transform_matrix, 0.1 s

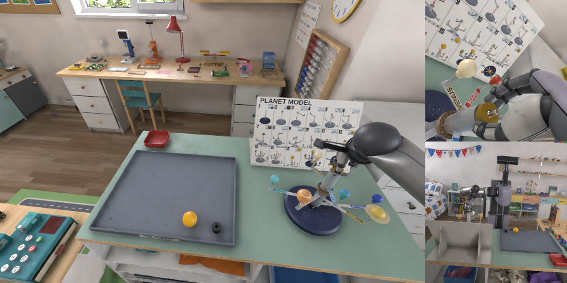R 438 -417 1030, -1 0 -100, 72 -70 0, 25, tips 13 19 104, 20 56 105, 5 58 105, -9 34 55. Base. Head -8 41. Camera 135 -14 1438, 75 -10 -66, -14 -99 0
matrix: 0.696 0.718 -0.005 0.438 0.718 -0.696 -0.001 -0.417 -0.005 -0.003 -1.000 1.030; gripper: 0.025; thumb: 0.013 0.019 0.104; index: 0.020 0.056 0.105; middle: 0.005 0.058 0.105; ring: -0.009 0.034 0.055
base: 0.000 0.000 0.000
head: -0.139 0.714

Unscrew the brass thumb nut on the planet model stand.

matrix: 0.252 0.968 -0.005 0.436 0.968 -0.252 0.006 -0.416 0.004 -0.006 -1.000 1.030; gripper: 0.007; thumb: 0.014 0.041 0.098; index: 0.019 0.048 0.102; middle: 0.005 0.049 0.102; ring: -0.009 0.034 0.053
